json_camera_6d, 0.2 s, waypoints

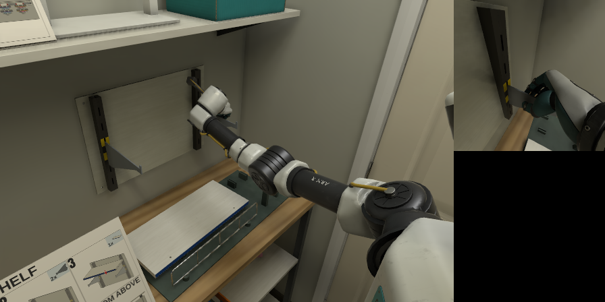R -64 -130 1176, -38 47 80, 58 -55 60, 15, tips 15 32 124, 21 62 126, 4 62 125, -12 62 122, -28 64 109. Base. Camera 830, 4 -85 -53
{"arm": {"position": [-0.064, -0.130, 1.176], "rotation": [-0.718, -0.693, 0.065, 0.583, -0.548, 0.600], "gripper": 0.015, "thumb": [0.015, 0.032, 0.124], "index": [0.021, 0.062, 0.126], "middle": [0.004, 0.062, 0.125], "ring": [-0.012, 0.062, 0.122], "little": [-0.028, 0.064, 0.109]}, "base": [0.000, 0.000, 0.000]}

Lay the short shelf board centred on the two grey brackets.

{"arm": {"position": [-0.063, -0.132, 1.173], "rotation": [-0.717, -0.694, 0.065, 0.583, -0.546, 0.602], "gripper": 0.018, "thumb": [0.015, 0.027, 0.124], "index": [0.021, 0.067, 0.126], "middle": [0.004, 0.067, 0.125], "ring": [-0.012, 0.067, 0.122], "little": [-0.028, 0.068, 0.109]}, "base": [0.000, 0.000, 0.000]}
